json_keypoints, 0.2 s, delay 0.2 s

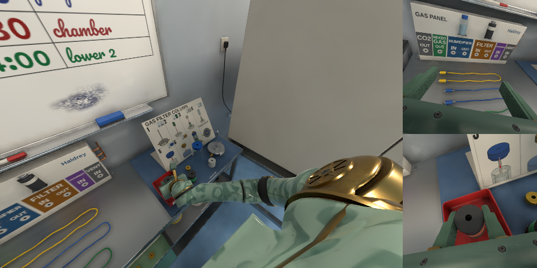R 491 -134 74, 78 3 -62, 3 -100 -1, 41. L 359 409 211, 94 -12 -31, -12 -99 0, 110. Base. Head -37 40. Camera 116 -51 658, 61 -46 -64, -60 -80 0
{"right": {"points": [397.7, -136.8, 148.9, 490.4, -102.9, 74.1, 492.2, -164.2, 73.7]}, "left": {"points": [246.2, 423.2, 249.1, 351.4, 344.8, 211.3, 367.2, 473.8, 211.3]}, "base": [0.0, 0.0, 0.000], "head": [-0.646, 0.697]}

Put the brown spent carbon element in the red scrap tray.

{"right": {"points": [397.2, -137.4, 129.2, 489.9, -105.9, 54.4, 491.6, -162.1, 54.0]}, "left": {"points": [246.2, 423.1, 249.2, 351.4, 344.6, 211.5, 367.2, 473.7, 211.5]}, "base": [0.1, 0.0, 0.000]}
